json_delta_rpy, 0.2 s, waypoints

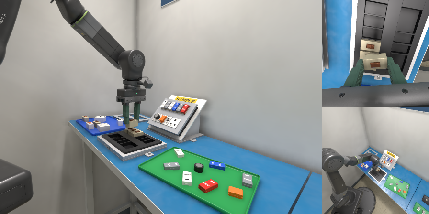R 470 -232 84, 0 1 -100, -98 20 0, 43. Camera -59 -587 248, 90 40 -17, 41 -91 4

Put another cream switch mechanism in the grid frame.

{"arm": {"position": {"x": -5.1, "y": -38.8, "z": -6.9}, "rotation": {"roll": -0.4, "pitch": 0.2, "yaw": -11.0}, "grip": 0.30}}
